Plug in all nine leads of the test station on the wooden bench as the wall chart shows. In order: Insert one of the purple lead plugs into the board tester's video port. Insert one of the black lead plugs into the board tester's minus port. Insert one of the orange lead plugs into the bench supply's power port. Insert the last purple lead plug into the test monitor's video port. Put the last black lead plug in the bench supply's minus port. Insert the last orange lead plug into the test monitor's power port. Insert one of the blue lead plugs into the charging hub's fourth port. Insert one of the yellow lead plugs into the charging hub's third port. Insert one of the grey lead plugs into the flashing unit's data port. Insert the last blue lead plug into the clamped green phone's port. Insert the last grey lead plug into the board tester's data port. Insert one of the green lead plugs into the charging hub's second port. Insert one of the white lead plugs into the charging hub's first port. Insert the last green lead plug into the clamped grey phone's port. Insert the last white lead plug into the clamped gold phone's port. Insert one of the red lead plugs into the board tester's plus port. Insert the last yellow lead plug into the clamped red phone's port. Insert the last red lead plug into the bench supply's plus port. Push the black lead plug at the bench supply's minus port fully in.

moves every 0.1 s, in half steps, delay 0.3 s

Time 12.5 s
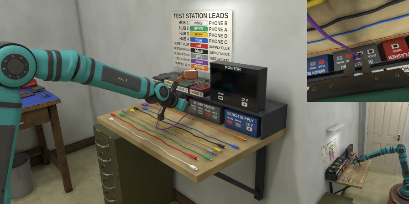C519 R536618559567557549441500581019

R509498508
R508498507
R508496507
R509496505
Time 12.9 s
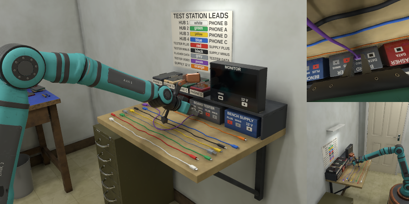C519 R539623563567555550440500580019

R510496506
R510496506
R511498509
R513498510
